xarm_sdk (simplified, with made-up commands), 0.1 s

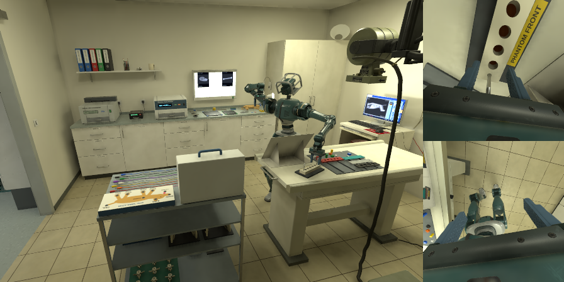R 320 -149 429, 0 0 -100, 0 -100 0, 110. L 436 578 72, 0 0 -100, 2 -100 0, 52. Base. Camera 2153 1372 876, -58 -74 -34, -79 62 -1
right.set_servo_cartesian([319.7, -149.1, 429.1, -180.0, 0.1, 0.0])
right.set_gripper_position(850)
left.set_servo_cartesian([436.0, 577.9, 71.6, -179.8, -0.3, 1.4])
left.set_gripper_position(402)
base.move(0.0, 0.0, 0.0)

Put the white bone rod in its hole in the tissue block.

right.set_servo_cartesian([319.3, -148.9, 429.3, -180.0, 0.0, 0.0])
left.set_servo_cartesian([382.5, 581.3, 73.6, -179.8, -0.3, 8.9])
left.set_gripper_position(253)
base.move(0.0, -0.1, 0.0)
